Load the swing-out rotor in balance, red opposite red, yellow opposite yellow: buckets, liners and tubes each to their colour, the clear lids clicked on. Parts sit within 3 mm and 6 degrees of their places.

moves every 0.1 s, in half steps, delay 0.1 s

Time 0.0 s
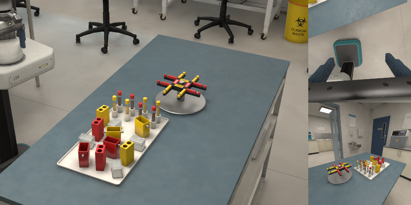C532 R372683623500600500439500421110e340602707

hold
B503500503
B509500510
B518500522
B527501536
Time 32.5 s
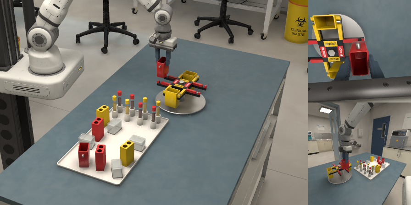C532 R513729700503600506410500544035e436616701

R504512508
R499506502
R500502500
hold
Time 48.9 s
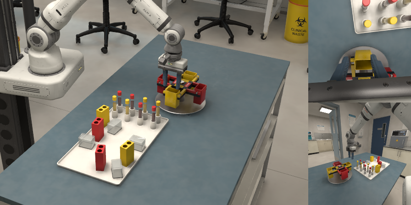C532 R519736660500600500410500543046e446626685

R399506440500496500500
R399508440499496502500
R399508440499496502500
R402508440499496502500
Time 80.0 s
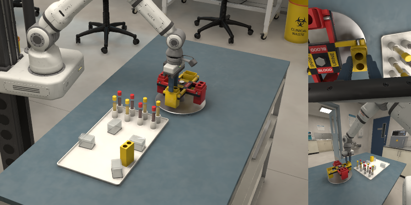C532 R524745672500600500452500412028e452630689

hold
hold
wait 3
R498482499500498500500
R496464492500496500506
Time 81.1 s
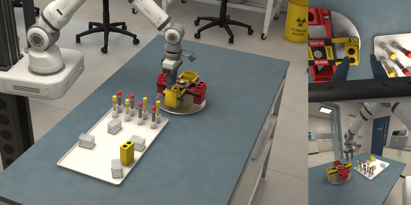C532 R522738667500600500459500409044e447626687

R458490412500458500500
R458494412500458500500
R458498412499460502500
R458500412499460502500
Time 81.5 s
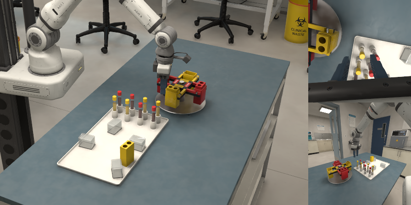C532 R512733647500600501491501400044e441624679

R459504413500460500500
R459506413500458500500
R456508414500458500500
R456508414497458500500
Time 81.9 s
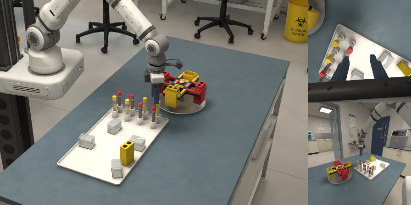C532 R504734629500600501520501402044e438625671

R458510412498460499500
R458512412498460499500
R458516412500460500500
R458518412499458502500
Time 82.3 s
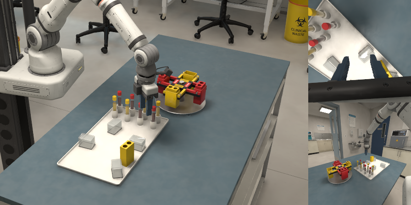C532 R495736611501600500547500412044e435627661

R459520413499458502500
R458524415498460499500
R458528418498462499500
R463530424498464499500
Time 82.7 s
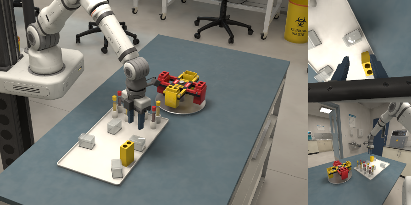C532 R486740593500600500571500430044e433633651

R474528446499474502500
R485524470499486502500
R494514488500494500500
R498508496
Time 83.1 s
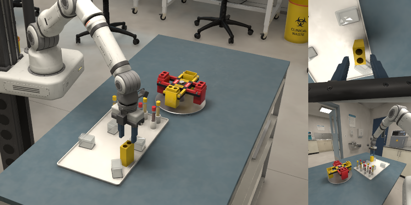C532 R480746581500600500583500444044e432639643

hold
hold
hold
hold
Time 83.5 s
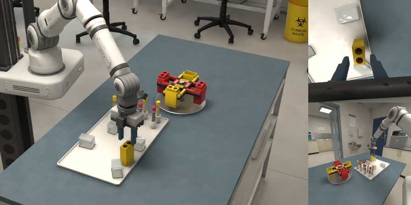C532 R480747580500600500584500445044e432640643

R499512502498500499500
R499524502
R499530502
R500528500
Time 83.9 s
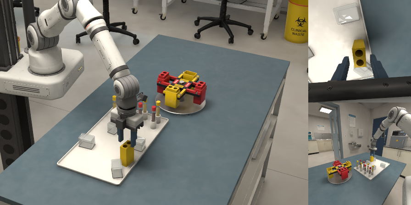C532 R480750581501600500584499445044e432640642

R499518502
hold
hold
R500498500499500502460
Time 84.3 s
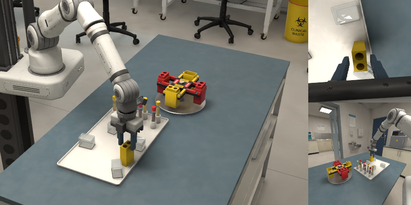C532 R480753581501600500584499445044e433642641

R500500500499500502460
R500500500500500500460
R500500500500500500464
hold
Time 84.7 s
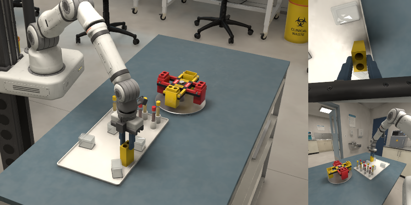C532 R480753581500600499584499445029e433642641

hold
hold
hold
R500482500
R502462504
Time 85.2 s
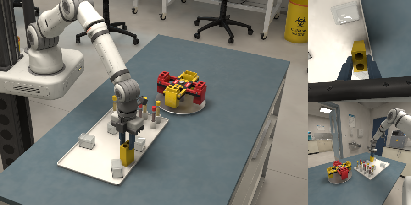C532 R480753581500600499584500445028e433642641

R511438524500508500500
R522426549500516500500
R536426570500522500500
R542438585499526502500
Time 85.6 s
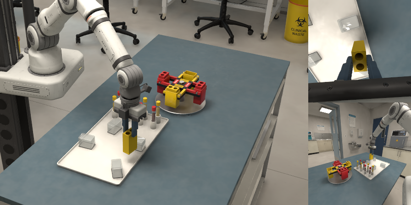C532 R483740587500600499579499439028e432635647

R547452592499530502500
R549458596499532502500
R549464598500532500500
R549468598500532500500
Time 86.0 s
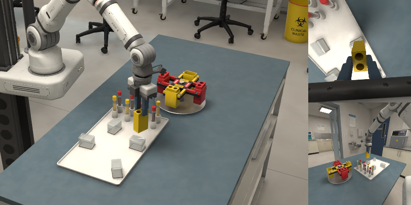C532 R492731604499600498566499425028e433627660

R551472600502532501500
R551474600502532501500
R552476601500534500500
R550478601500534500500
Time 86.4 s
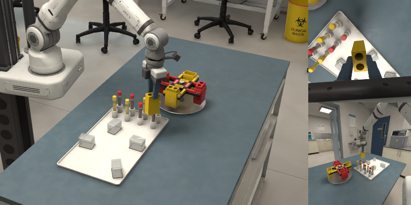C532 R504725627498600498545499411028e436623671

R551480603500534503500
R552482601500532503500
R552484601502532501500
R550486601502534501500
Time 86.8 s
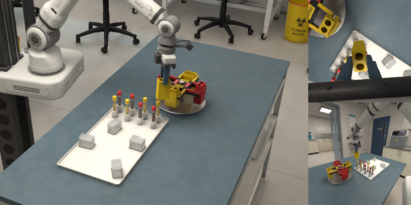C532 R514721649496600498522499403028e439622681

R551488603500534500500
R553492604500534500500
R553492604502534501500
R551494603502534501500
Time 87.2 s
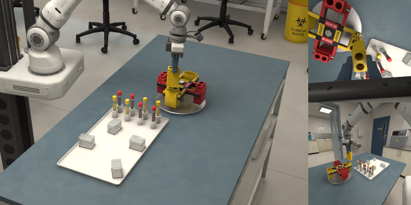C532 R525719670495600499498499400028e444623689

R551496603502534501500
R551500603502534501500
R551504603502534501500
R552508601502532501500
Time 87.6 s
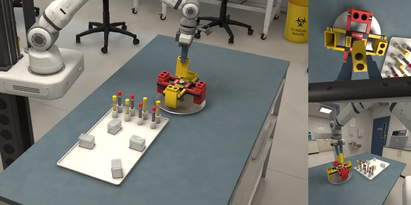C532 R536718691494600501474500404028e452628698

R546516593502530501500
R540522578502526501500
R526522551500516500500
R513518526500508500500
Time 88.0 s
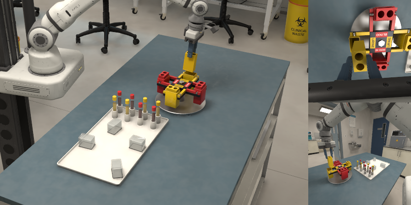C532 R545722709493600503455500411028e460636706

R504510508
R500506503
R500502500501500498500
hold
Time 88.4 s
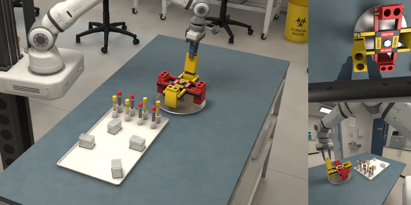C532 R546724712493600504453500412028e461638708

R498498499
hold
R500500500
R500506500
R498512499
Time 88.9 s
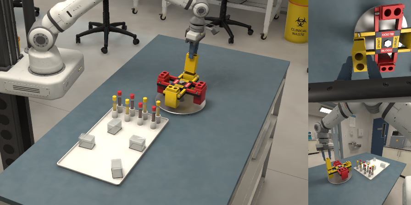C532 R546724711493600504453500412028e461638707

R498512499
R498508499
R501506498
R504506498
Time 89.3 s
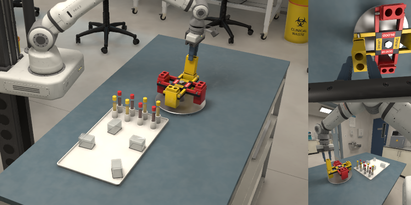C532 R546727711493600504453500412028e462639707

R501512498498500499500
R496520502498500496500
R492534504495500493500
R493548505495500491500
